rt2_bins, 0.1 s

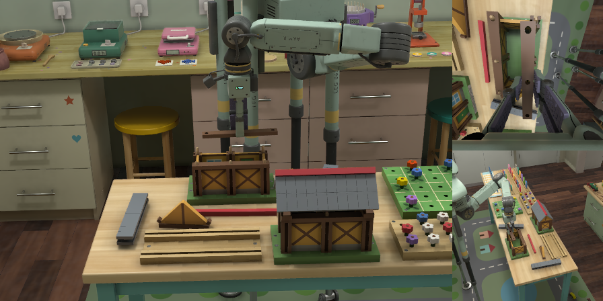R 417 -306 165, 0 0 -100, -95 32 0, 21. Base. Camera 1911 -908 831, -85 32 -41, 37 93 -3

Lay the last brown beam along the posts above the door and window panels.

0 125 125 121 128 127 127 237 128 128 128
